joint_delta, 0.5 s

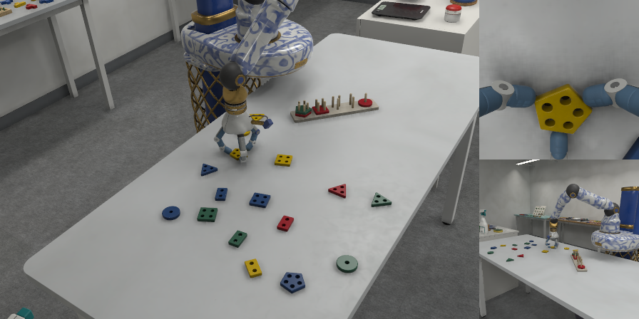R joints 17 64 -46 103 66 45 -9, 348 -356 2, 0 0 -100, 0 -100 0, 49, tips 0 -32 134, 28 16 135, -28 16 135. Torso joints 538. Base. Camera 1299 -1120 833, -64 51 -57, 66 75 -7

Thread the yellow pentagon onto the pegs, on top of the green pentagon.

R502504503498502499500481t500507498i488493494m512494494 B500500500
